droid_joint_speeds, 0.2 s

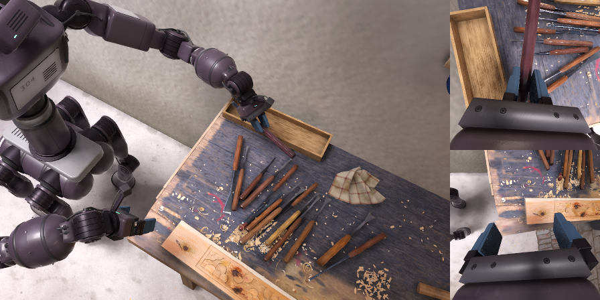R joints 57 56 -29 101 -94 67 -55, 691 -179 209, 25 63 -74, 95 0 32, 94. L joints 52 46 -16 78 -130 59 -3, 827 346 132, 66 -19 -72, -34 -94 -6, 20. Torso joints 178. Camera 1112 -437 1321, -25 45 -86, 86 51 2

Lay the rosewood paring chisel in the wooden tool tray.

[0.00, 0.00, 0.00, 0.00, 0.00, 0.00, 0.00, 0.00, 0.09, 0.00, 0.07, -0.37, -0.27, 0.01, 0.48, 1.00, 0.000]
